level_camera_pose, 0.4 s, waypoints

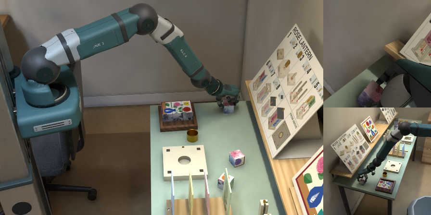R 226 1096 1449, 7 97 22, 97 -11 20, 24, tips 15 19 124, 15 72 125, 7 43 69. Base. Camera 1129, -2 60 80, 100 4 0
R557774612507597522597489520024t500500500i500500500m500500500 B500500500

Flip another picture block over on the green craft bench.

R556775612518583553598489484008t500504500i500496499
